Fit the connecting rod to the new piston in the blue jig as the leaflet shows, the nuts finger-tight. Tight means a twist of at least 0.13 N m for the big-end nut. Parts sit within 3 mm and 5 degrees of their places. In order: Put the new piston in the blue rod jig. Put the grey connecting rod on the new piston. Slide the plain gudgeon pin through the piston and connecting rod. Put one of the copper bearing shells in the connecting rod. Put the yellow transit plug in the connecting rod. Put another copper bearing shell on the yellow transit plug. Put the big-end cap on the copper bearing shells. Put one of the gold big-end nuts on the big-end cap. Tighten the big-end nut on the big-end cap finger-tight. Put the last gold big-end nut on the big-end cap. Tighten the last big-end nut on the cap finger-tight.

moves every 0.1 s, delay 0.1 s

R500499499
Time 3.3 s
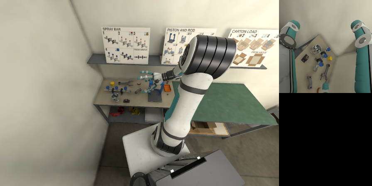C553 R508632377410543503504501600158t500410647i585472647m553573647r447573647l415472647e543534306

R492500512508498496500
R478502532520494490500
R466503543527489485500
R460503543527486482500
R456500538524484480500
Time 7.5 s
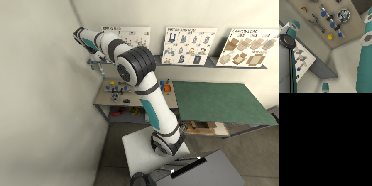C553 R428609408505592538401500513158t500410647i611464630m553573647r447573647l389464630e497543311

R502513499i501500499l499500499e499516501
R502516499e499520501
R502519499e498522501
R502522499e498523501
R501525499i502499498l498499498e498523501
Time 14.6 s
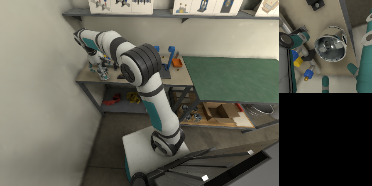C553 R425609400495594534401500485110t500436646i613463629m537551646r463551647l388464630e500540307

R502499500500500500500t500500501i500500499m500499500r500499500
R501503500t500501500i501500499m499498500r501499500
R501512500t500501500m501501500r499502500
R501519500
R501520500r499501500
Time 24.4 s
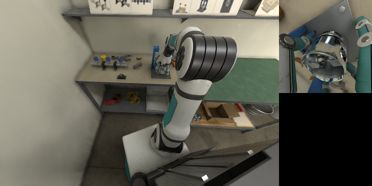C553 R547622416496594533401500489099t500442646i596469642m534546646r466547647l397467638e536531299

Rt500498500i512496491l494498495
Ri505499496
Rt500501500i507498494l494498494
Ri504499496l496499496
Rl497499497
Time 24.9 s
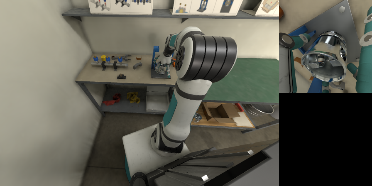C553 R547622416496594533401500489108t500438646i611464631m537550646r464550647l390464632e536531299

Ri502499498l498499498
hold
R500494496l496499496
R500485491
R500478488
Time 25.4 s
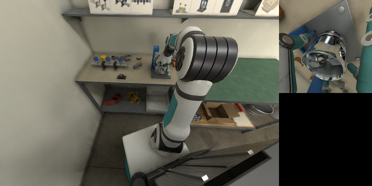C553 R547619414496594533401500489108t500438647i613463629m537550646r464550647l390464632e536530297

R500476487
R500477487
R500477487
R500476487
R500476488
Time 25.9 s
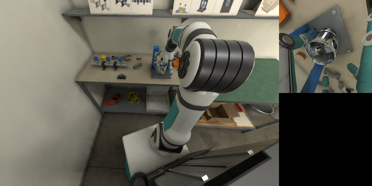C553 R547608408496594534401500489108t500438647i613463629m537550646r464550647l390464632e535529290

R500477488
R500477488
R500482490
R500491495
hold
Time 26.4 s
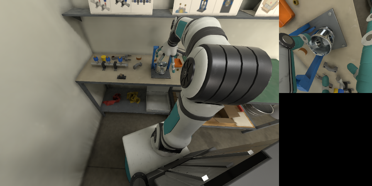C553 R546597403496594534401500489108t500438647i613463629m537550646r464550647l390464632e534528282

hold
hold
R500510496503498499500t500501500m499498500r501498500l498499498
R500520493506497498500t500505500m496496500r503496500
R500524492508497497500t500508500m495493500r505493500
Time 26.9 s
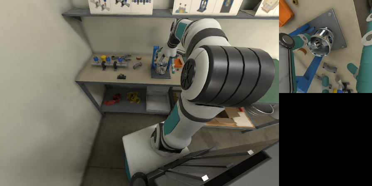C553 R546600402497593536401501487107t500439647i613463629m536550646r464549647l390464632e534528281

R500523492509497496500t500510500m493491500r506491500
R501523492510497496500t500511500m493491500r507491500
R501523491510497496500t500511500m493490500r507491500
R501524491509497496500t500503500m499498500r502498500
R501525494508497495500t500513497i498501502m493490498r507490498l500500499
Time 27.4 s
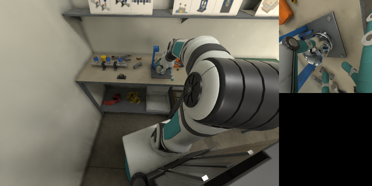C553 R546614398501585552402512482075t500455647i613463629m527537646r473537647l389464631e532527270

R500523502507497496500t500502500i500501500m499499500r501498500l498499498
R499519509504497497500t500503500i500500499m498497500r502497500
R500511508502498498500t500508498i499500500m495494498r505493498l498500498
Rt500500501i501499499m500500501r500499500l498500498
Rt500502500i501500500m499498500r502498500
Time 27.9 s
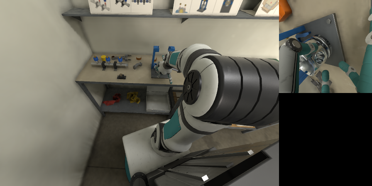C553 R546622400503581558404518479059t500464645i611464630m522531645r478530645l390464632e533527273

R500499500t500495501i501500499m502502501r498503501l496499496
R500500501l496499496
R501500505500501500500
R501500509
R501500512i502499498
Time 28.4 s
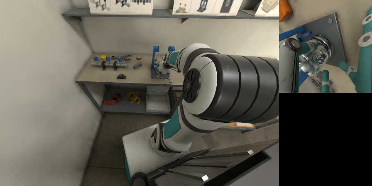C553 R546622403503581558404518480065t500459646i609465633m524532646r477533646l390465632e533527275

R501500514i502499498
R502499516
R502499517t500500501i504499496
R502500517r499499501
R501500516
